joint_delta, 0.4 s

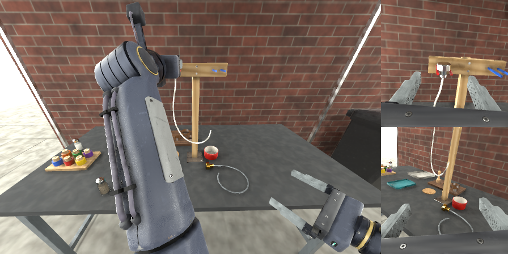R joints 27 -44 -29 128 57 74 62, 254 -313 238, 89 44 -7, 44 -86 25, 110. L joints -89 60 -131 66 85 49 151, 499 -4 545, 97 -23 5, -23 -97 0, 75. Torso joints 270. Camera 61 -15 553, 88 -13 -46, -15 -99 0

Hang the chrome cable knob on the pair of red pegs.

done
